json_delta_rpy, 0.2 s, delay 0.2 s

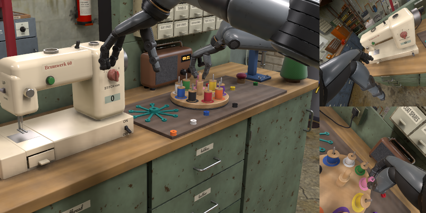R 662 -324 92, 3 -1 -100, 100 -4 3, 15, tips 17 31 123, 25 62 124, 6 63 124, -13 42 57. L 528 355 296, 0 0 -100, -98 -21 0, 96, tips 17 13 122, 29 -106 123, 6 -107 125, -18 -107 121. Camera -10 1158 538, 47 -82 -34, -86 -50 1

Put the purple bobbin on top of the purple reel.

{"right": {"grip": 0.30, "thumb": {"thumb_x": 0.0, "thumb_y": -2.6, "thumb_z": 0.0}, "index": {"index_x": 0.5, "index_y": 2.2, "index_z": 0.0}, "middle": {"middle_x": 0.0, "middle_y": 1.7, "middle_z": 0.0}, "ring": {"ring_x": 0.1, "ring_y": -0.6, "ring_z": 5.3}}}
